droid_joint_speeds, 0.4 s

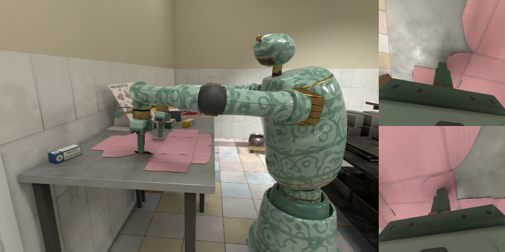R joints 110 14 -93 57 -110 93 14, 688 -73 820, 7 20 -98, 1 -98 -20, 0. L joints 117 26 -99 61 -118 105 2, 691 215 849, 6 3 -100, 0 -100 -3, 0. Torso joints 147. Base. Camera 427 942 1131, 10 -96 -25, -99 -11 0

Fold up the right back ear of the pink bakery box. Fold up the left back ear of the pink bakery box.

[0.00, 0.00, 0.00, 0.01, 0.00, 0.00, 0.01, 1.00, -0.07, -0.11, 0.27, -0.06, 0.21, -0.10, 0.10, 1.00, -0.001, 0.000, -0.001, -0.004]
